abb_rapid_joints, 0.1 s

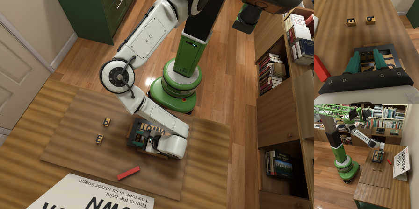R joints 15 79 -131 102 68 -104 -9, 763 37 68, 10 -76 -64, -96 -25 14, 41. Torso joints 574. Base. Camera 862 155 794, -38 -16 -91, -49 87 6
MoveAbsJ [14.6,78.8,-130.9,102.3,67.7,-104.2,-9.0], vmax, fine, tool0;
g_MoveTo 40.8;
Set_torso [573.6];
Set_base [0.0,0.0,0.0];

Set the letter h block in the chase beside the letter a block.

MoveAbsJ [14.0,77.9,-131.4,100.9,67.1,-103.7,-9.2], vmax, fine, tool0;
g_MoveTo 31.1;
